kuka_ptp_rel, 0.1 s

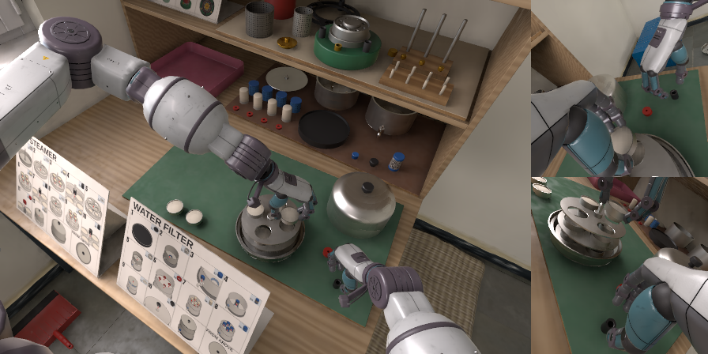R joints 78 71 -79 111 77 -37 -8, 620 -300 73, -1 1 -100, 69 72 0, 38, tips 21 29 153, 34 87 154, 9 87 155. L joints 116 28 -111 110 56 -44 53, 652 -102 174, 0 1 -100, -69 73 1, 46, tips 21 -24 153, 34 -90 155, 9 -91 154. Torso joints 484. Base. Camera 201 -303 926, 53 34 -77, 58 -82 3

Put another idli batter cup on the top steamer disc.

R: PTP_REL {A1 -0.03, A2 0.06, A3 -0.01, A4 0.02, A5 0.06, A6 0.07, A7 -0.07}
R: GRIP(38.6)
L: PTP_REL {A1 -0.02, A2 -0.18, A3 -0.11, A4 -0.07, A5 -0.17, A6 0.02, A7 0.22}
L: GRIP(31.2)
